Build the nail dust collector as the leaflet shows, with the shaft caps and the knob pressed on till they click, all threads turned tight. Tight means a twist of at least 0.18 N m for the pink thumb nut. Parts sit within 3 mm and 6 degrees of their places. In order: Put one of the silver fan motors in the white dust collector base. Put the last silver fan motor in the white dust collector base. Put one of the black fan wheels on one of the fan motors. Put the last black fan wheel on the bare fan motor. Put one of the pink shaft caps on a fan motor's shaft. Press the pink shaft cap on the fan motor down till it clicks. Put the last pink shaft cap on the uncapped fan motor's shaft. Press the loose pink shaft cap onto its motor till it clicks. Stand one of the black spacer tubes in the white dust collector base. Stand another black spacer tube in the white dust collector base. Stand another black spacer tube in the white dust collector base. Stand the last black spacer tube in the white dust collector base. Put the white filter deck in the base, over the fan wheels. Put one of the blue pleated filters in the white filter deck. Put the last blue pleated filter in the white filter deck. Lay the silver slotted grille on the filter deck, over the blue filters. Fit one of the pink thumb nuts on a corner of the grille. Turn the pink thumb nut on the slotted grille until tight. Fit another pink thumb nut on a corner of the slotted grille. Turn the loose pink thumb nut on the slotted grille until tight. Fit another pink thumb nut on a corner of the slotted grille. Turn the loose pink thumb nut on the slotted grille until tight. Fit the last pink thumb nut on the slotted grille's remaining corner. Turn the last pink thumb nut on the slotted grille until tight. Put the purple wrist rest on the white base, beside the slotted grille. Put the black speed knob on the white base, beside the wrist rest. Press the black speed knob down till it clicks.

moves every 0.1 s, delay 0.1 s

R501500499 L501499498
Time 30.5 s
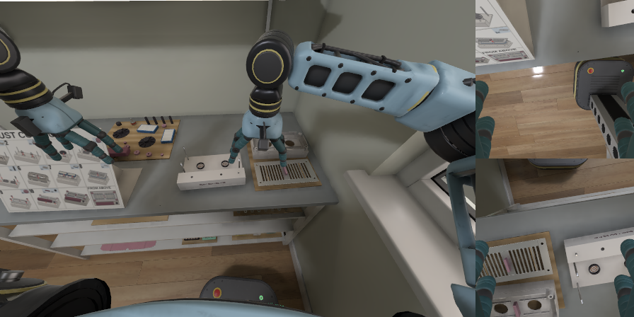C549 R512577320500600500400500508112t519434631i519566631m481566631r481434631e582532292 L407571318500600500600500491112t519566631i519434631m481434631r481566631e376529249 E505549

B499501498
B497504493
R501499498 B495509485
B493513478
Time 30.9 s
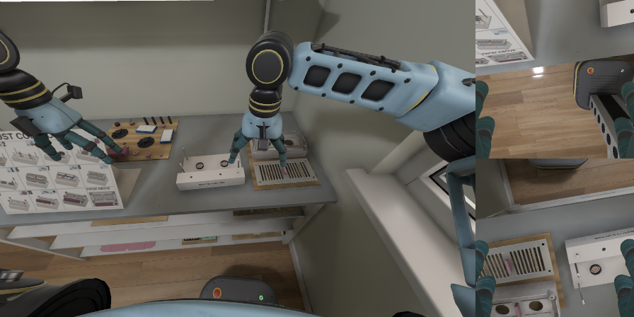C549 R512577320500600500400500508112t519434631i519566631m481566631r481434631e582532292 L407571317500600500600500492112t519566631i519434631m481434631r481566631e376529248 E505549

L499500498 B490517471
B487521464
B485526457
B484529451
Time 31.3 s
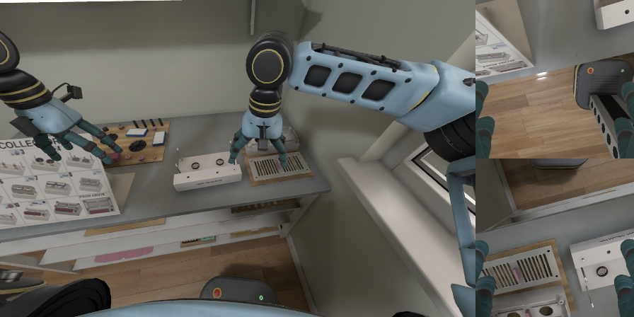C549 R512576320500600500400500508112t519434631i519566631m481566631r481434631e582532293 L407571317500600500600500491112t519566631i519434631m481434631r481566631e377529247 E505549

B482533445
B480536439
B479539434
B478542430
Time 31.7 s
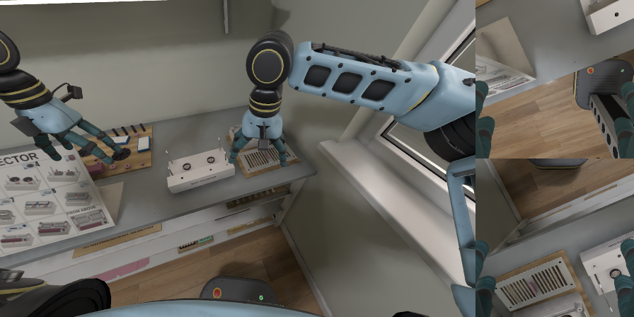C549 R512577320500600500400500508112t519434631i519566631m481566631r481434631e582532295 L407571318500600500600500491112t519566631i519434631m481434631r481566631e377529247 E505549

B477545426
B475547423
B474548420
B474549418
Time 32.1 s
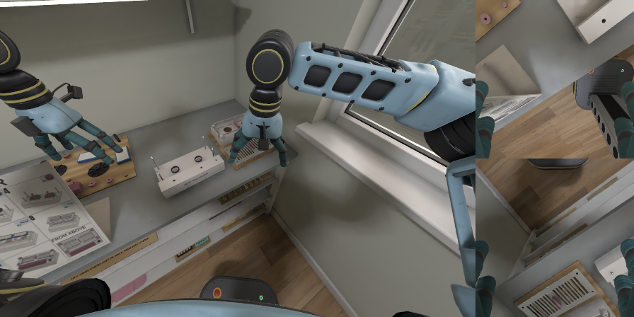C549 R512577320500600500400500508112t519434631i519566631m481566631r481434631e582532292 L407571318500600500600500491112t519566631i519434631m481434631r481566631e376529249 E505549

B474550417
B474551416
B474551415
B474551416
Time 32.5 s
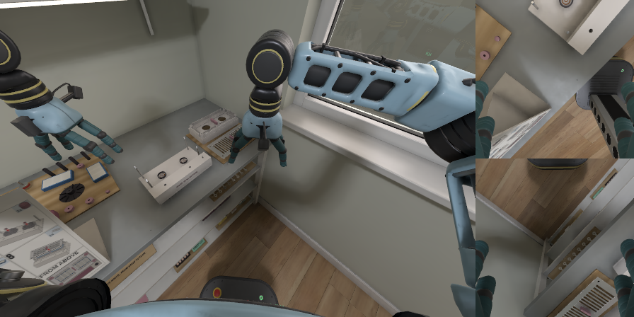C549 R512577320500600500400500508112t519434631i519566631m481566631r481434631e582532296 L407571318500600500600500491112t519566631i519434631m481434631r481566631e378529247 E505549

B474550418
B475548419
B475547422
B476545425
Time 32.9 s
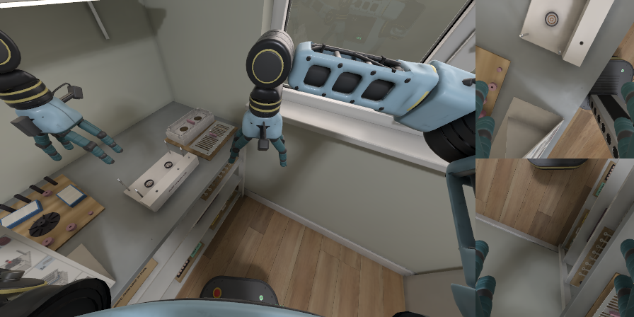C549 R512576320500600500400500508112t519434631i519566631m481566631r481434631e582532292 L407571318500600500600500491112t519566631i519434631m481434631r481566631e376529249 E505549

B477543429
B479540433
B480537438
B481534443
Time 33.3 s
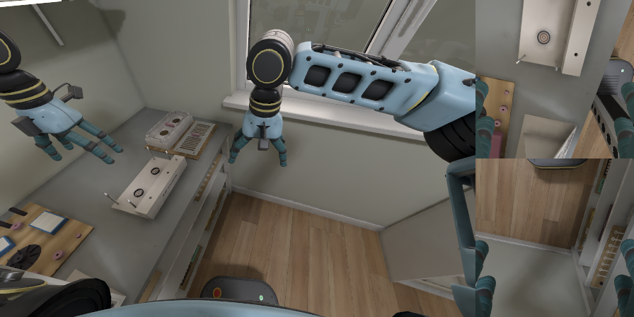C549 R512576320500600500400500508112t519434631i519566631m481566631r481434631e583532295 L407571318500600500600500491112t519566631i519434631m481434631r481566631e378529247 E505549

B483530448
B485527455
B487523462
B489518468
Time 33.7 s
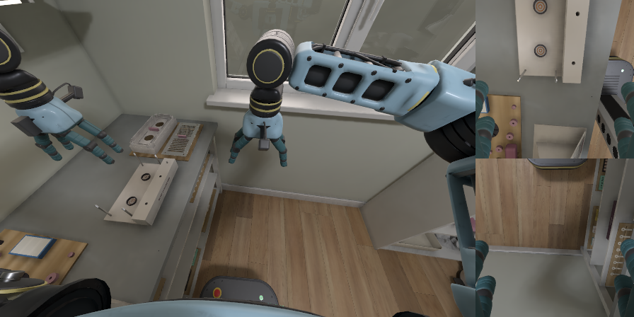C549 R512577320500600500400500508112t519434631i519566631m481566631r481434631e583532294 L407571318500600500600500491112t519566631i519434631m481434631r481566631e378529248 E505549

B492514475
B494510483
B497506490
hold
